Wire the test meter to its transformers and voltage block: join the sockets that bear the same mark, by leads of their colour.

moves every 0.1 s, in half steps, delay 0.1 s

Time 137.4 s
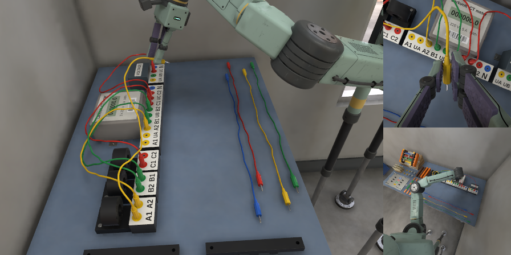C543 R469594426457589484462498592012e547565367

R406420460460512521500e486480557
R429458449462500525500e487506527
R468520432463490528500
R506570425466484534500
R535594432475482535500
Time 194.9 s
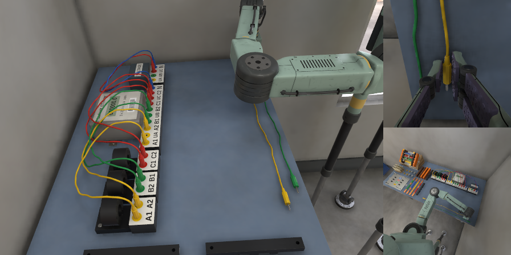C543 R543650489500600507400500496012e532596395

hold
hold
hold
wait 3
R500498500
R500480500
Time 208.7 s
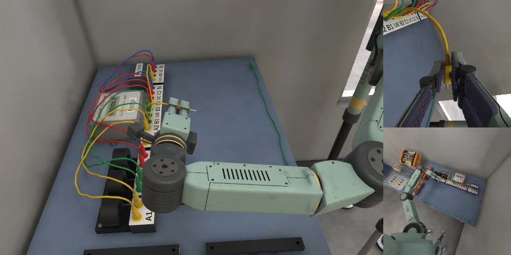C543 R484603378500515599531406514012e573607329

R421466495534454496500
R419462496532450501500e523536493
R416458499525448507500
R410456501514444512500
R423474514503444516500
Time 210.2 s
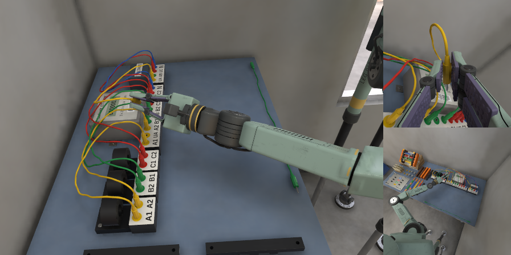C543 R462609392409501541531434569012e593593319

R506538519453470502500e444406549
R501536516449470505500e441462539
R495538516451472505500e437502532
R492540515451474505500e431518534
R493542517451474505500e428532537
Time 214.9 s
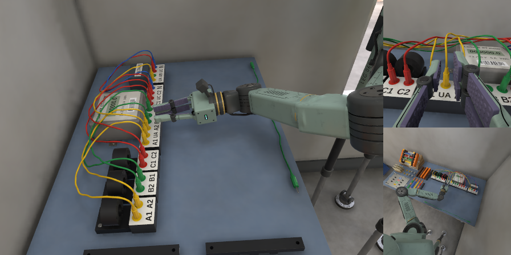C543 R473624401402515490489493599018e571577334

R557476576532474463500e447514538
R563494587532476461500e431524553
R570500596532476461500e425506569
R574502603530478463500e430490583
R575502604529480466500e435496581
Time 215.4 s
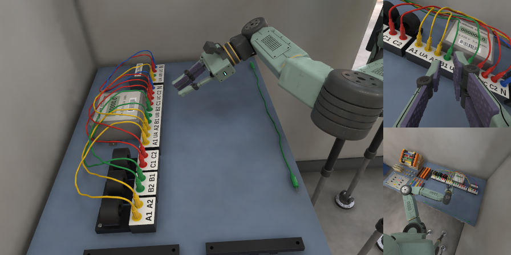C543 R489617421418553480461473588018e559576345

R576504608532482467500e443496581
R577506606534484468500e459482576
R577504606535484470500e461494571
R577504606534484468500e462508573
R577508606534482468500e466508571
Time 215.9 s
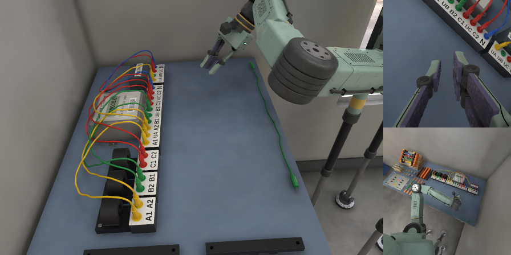C543 R511618449440579488439464571018e545574366

R580508607532478467500e468506579
R581506605527474466500
R579506605525470467500
R578506603521468468500
R582510602517464467500e485510599
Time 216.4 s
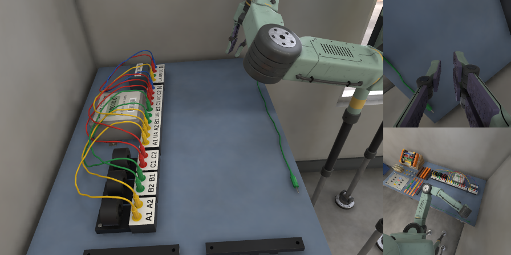C543 R534619479470595503414472543018e535578393

R581514598513462469500e491510599
R565534580508464472500e493522578
R545560555507466475500e493540550
R526572530507470481500e491548519
R512572511505474484500e492550500
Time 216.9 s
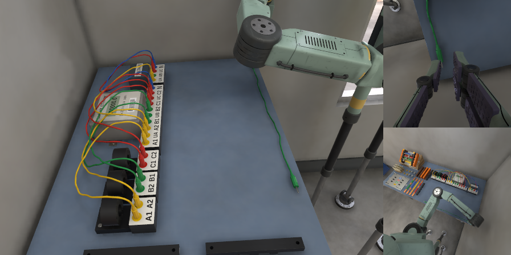C543 R551627499492600505401492512018e534582410

R504560501503482489500e494536487
R502550499502490493500e496526489
R500530500501494497500e498516492
Re499506496
hold
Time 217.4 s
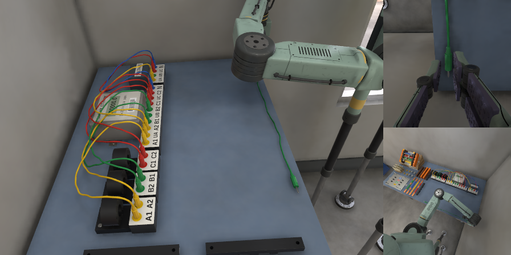C543 R552641501500600507400501497018e532591409

hold
R499522498501502502500
R499540496
R499540498
R498528501
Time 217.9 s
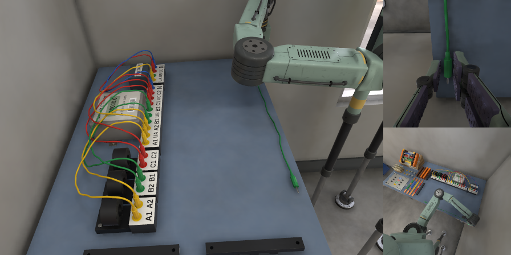C543 R552647500500600507400500497018e532593408

R500516500
R500508500500500500482
hold
hold
hold
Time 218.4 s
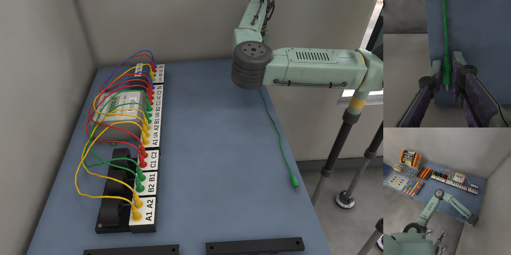C543 R552650500500600507400500497013e532596408

hold
hold
hold
hold
hold
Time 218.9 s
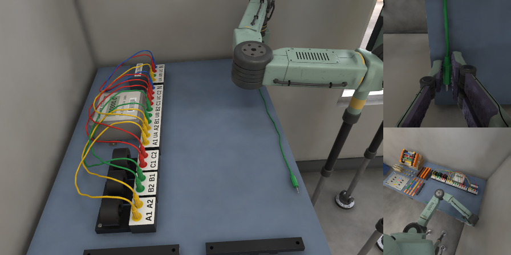C543 R552650500500600507400500497012e532596408

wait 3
R500498500
R500480500
R500456500499502504500
R498432501496512514500
R494418500493524523500e510430518
R473408494489532531500e516416516
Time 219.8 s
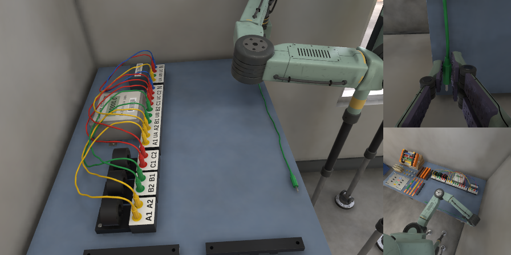C543 R552641500496600506400495501012e532591410

R450412486484534534500
R423440480480534538500
R406474475476534537500
R399490473472534536500e510464491
R402494474470532537500e510464493
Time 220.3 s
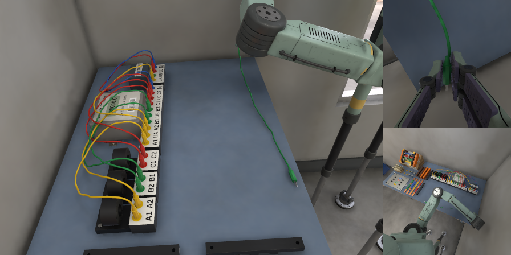C543 R536623496465594497412468534012e536574411

R406492475470530537500e511468495
R406494475467530535500e511472495
R406494475466530534500e510474493
R404494475467530535500e507482489
R402494474466528538500e497506484
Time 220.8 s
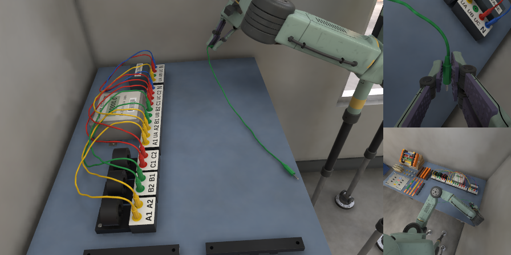C543 R508621489433572485442460571012e539565409

R404498475466528538500e493516483
R406500475467526535500e489526478
R408500474467524535500e492522480
R411502476464524539500e491526478
R414502479464524539500e492524482
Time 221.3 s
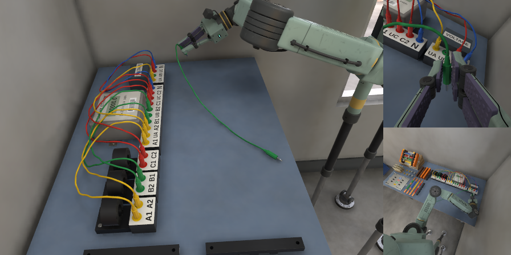C543 R485620483412545485470470591012e537569405

R416506485463524537500e490532480
R420510492463522535500e491530490
R434528498470516526500
R448542502480512517500
R471548501490508509500
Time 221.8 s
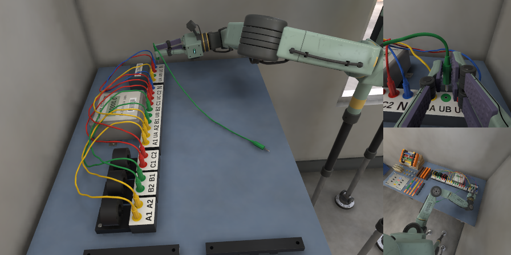C543 R464622480401511494493496600012e535576403

R489546499
R498530501
hold
hold
hold
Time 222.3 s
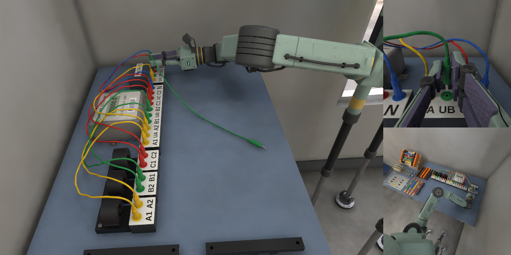C543 R460630480400506497497501600012e534582404

hold
R497508499501500497500
R495514497503500497500
R496520499
R498522501
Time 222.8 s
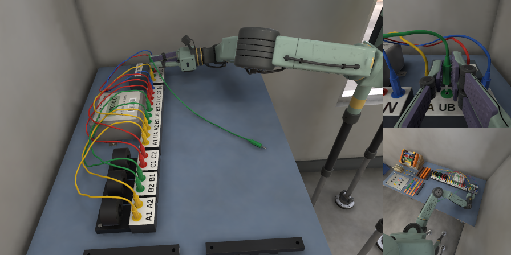C543 R459632479400508497497499600012e534583404

R500524500
R500526500
R500532500e499510509
R500534500499500498500e499512509
R499540498
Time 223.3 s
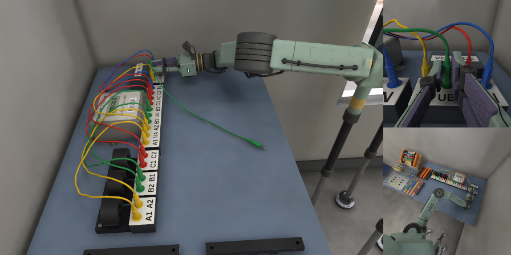C543 R459637480400506497497499600012e533586405

R499540498
R497530499
R497516499
R497506499
R499500498
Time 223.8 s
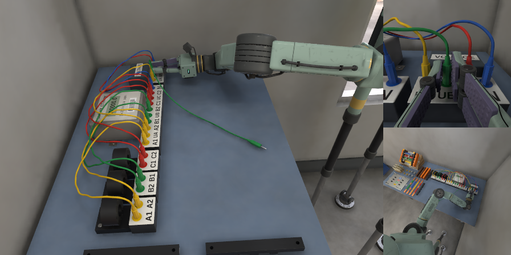C543 R459637480400506497497499600012e533587405

R499498498
hold
hold
R500514500
R500526500
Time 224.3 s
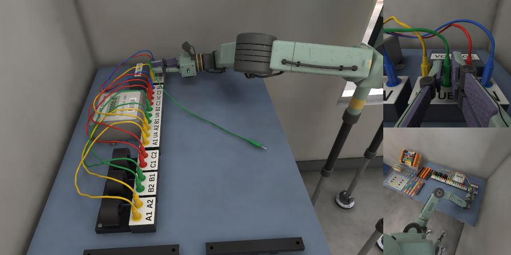C543 R459637480400508497497499600011e533586405

R499540498
R499546498
R497534499
R497518499e501490497
R497508499
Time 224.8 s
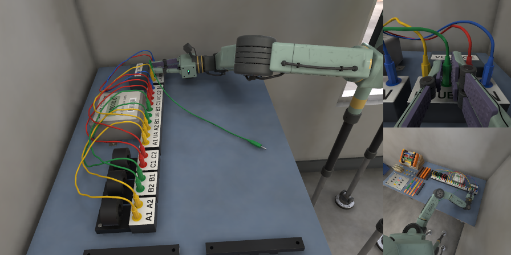C543 R459638480400504497497498600012e533589406

R499500498
R499498498
hold
hold
R500500500499500498510
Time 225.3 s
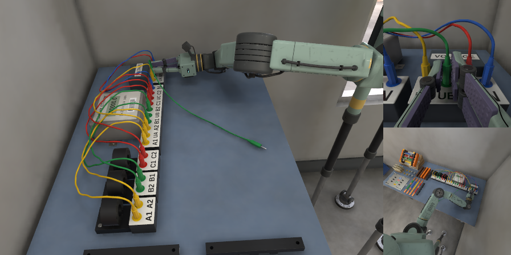C543 R459637480400508497497499600012e533586405

R500500500499500498506
hold
R500500500
R508498500
R521496502
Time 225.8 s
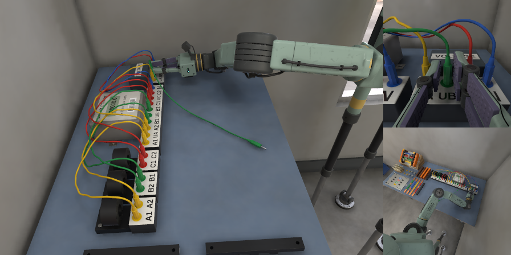C543 R459637479400509497497499600018e533586405

R532482502
R540462502
R542436495498502492500e514442477
R541416485494506475500e521428441
R549422462491510459500e525456392
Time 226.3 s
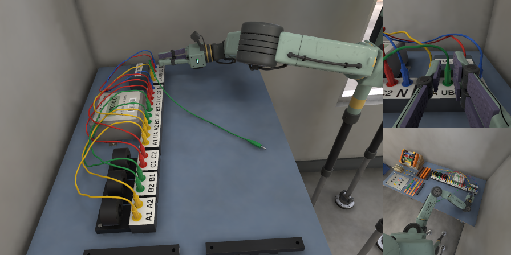C543 R469627479401513499499501600018e534579402

R564448430489516451500e532488354
R573474406484518450500e544498346
R575488397483518451500e558488364
R577498398481516452500e559504379
R580500395479516452500e562508390
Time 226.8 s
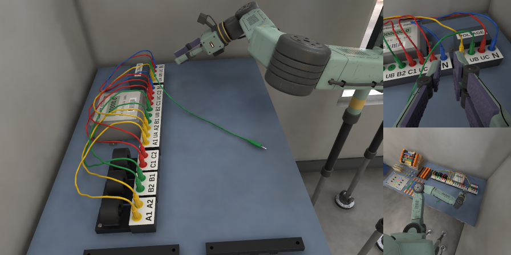C543 R487617458417555507515511598018e545572368

R580502395477516455500
R581502397478516457500
R581504397480516456500
R581506397482516457500
R582506395484516457500
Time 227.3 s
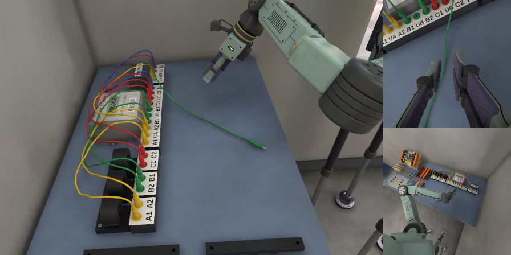C543 R509617430446584504536519591018e563572342

R584506394486516456500e576514441
R582508399489516457500e574516448
R580514402491516457500e577510453
R567532414493514458500e561514466
R549558436492512463500e531528478
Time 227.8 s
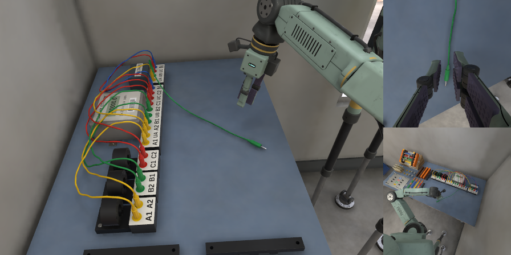C543 R533621401485599500557509582018e587577325

R528576464492510469500e500532492
R510576486494508475500e478528503
R501564497495506483500e473522506
R500552500496504489500e479516507
R500534500e489516504
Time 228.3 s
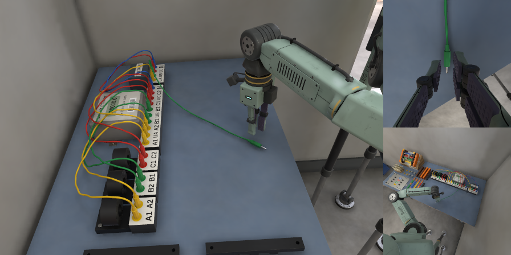C543 R536638396504600496564501577018e584584324

Re496508501
hold
R500500500
hold
R500512500500502500500
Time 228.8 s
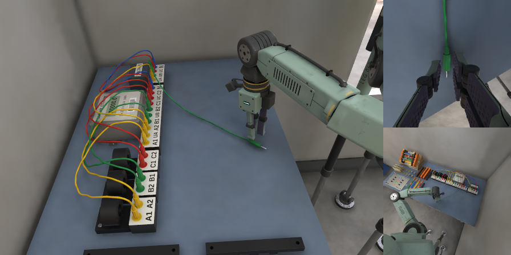C543 R536641397505600495564500577018e583586324

R500532500
R500542500
R498536501
R500522500
R500512500
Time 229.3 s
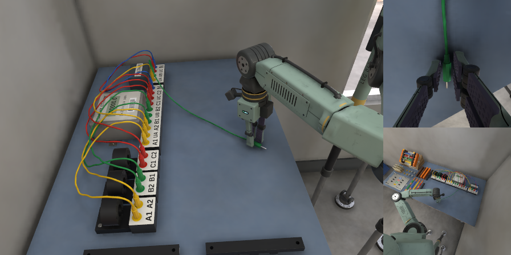C543 R536649397506600495565500576018e583590324

R500504500500500500482
hold
hold
hold
hold
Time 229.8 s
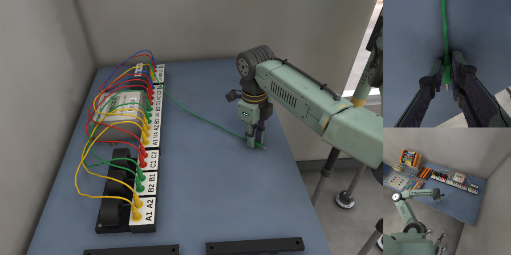C543 R536650397506600495565500576012e582591324

hold
hold
hold
hold
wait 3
R499490498
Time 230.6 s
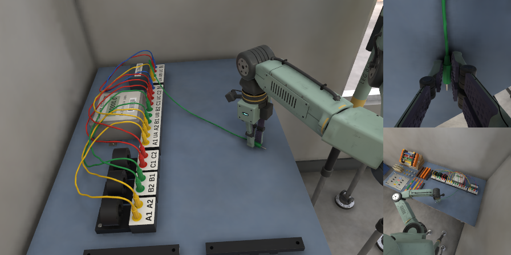C543 R536650397506600495565500576012e582591324

R499470498e506480498
R499446498501496504500e508466504
R497424499500488508500e515460500
R484406497502480512500e514452504
R463396497500474515500e505444511
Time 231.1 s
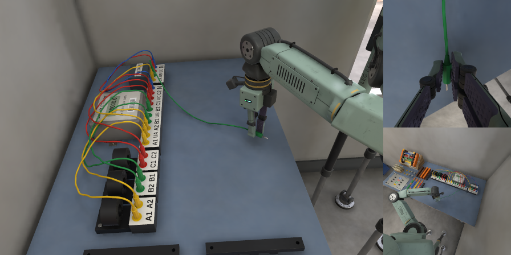C543 R536636396501600496560503580012e585585324

R438400496501470516500e491446519
R411410498500468519500e475448529
R393422500500468521500e465452534
R389432501500472525500e463460537
R383434501498472528500e462462539
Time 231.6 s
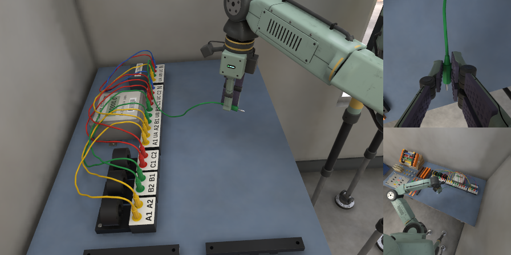C543 R511610396484599494532510594012e579569332

R385436502498474528500e463464541
R385434502499478530500e454486540
R384432503498480532500e448500541
R387438502497482530500e453494544
R386434504498482532500e451490551
